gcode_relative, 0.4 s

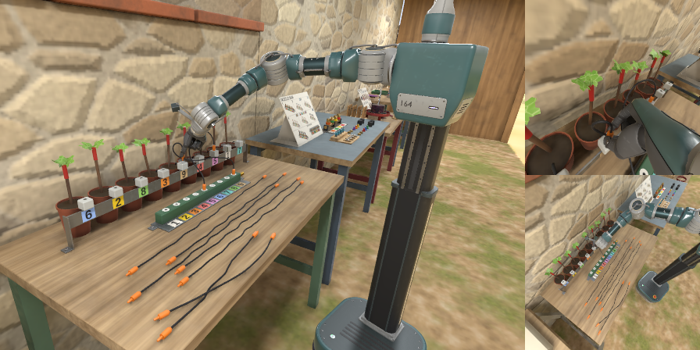R 456 -688 168, 32 -31 -89, -70 -71 0, 0, tips 16 36 124, 16 59 125, 7 45 62, -10 42 56, -22 42 51. Base. Camera 1092 331 558, -68 -64 -37, -70 71 6

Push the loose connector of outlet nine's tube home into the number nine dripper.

G91 G1 X0.8 Y-1.0 Z-5.8 A1.0 B0.5 C0.1 S0.0
